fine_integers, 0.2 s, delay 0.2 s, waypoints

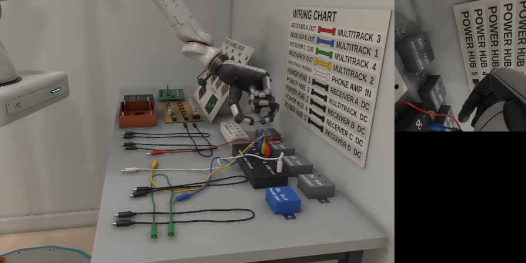R 740 193 101, 28 -65 -71, 93 37 3, 4, tips 25 48 154, 25 85 157, 9 61 105, -14 57 94, -31 55 85. Base. Camera 779 -770 422, -20 92 -34, 98 21 0
74045,19256,10082,13795,19985,-5351,398,2451,4807,15447,2528,8538,15665,907,6133,10520,-1431,5726,9356,-3071,5524,8480,0,0,0

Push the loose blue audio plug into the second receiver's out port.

72147,17602,14368,13688,19975,-5521,380,2453,4772,15426,2518,8483,15633,830,6131,10530,-1402,5775,9324,-3039,5501,8495,7,25,-1
